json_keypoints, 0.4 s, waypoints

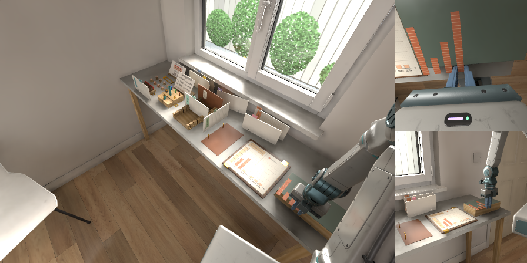R 403 -5 818, 0 0 -100, -27 -96 0, 15. Base. Camera -10 192 1540, 57 36 -74, 53 -85 0
{"arm": {"points": [402.5, -6.0, 938.5, 407.3, 11.3, 818.5, 397.9, -22.1, 818.4]}, "base": [0.0, 0.0, 0.000]}

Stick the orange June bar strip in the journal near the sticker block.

{"arm": {"points": [401.9, -6.4, 943.7, 406.1, 9.4, 823.8, 397.5, -21.2, 823.6]}}
